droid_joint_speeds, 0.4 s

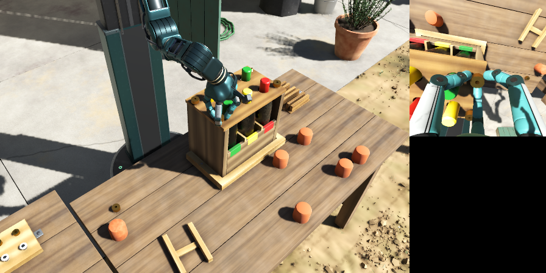R joints 4 28 83 41 -102 108, 540 39 293, 0 0 -100, -17 -99 0, 27, tips 0 -22 152, 19 11 152, -18 11 152. Torso joints 833. Base. Camera 1212 -408 1037, -60 35 -72, 51 86 0

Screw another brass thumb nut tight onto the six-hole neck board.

[-0.08, -0.26, 0.44, -0.45, 0.64, 1.16, 0.95, 0.000, 0.011, -0.004, -0.015, -0.008, -0.007, 0.018, -0.009, -0.008, 0.000, 0.000, 0.000, 0.000]
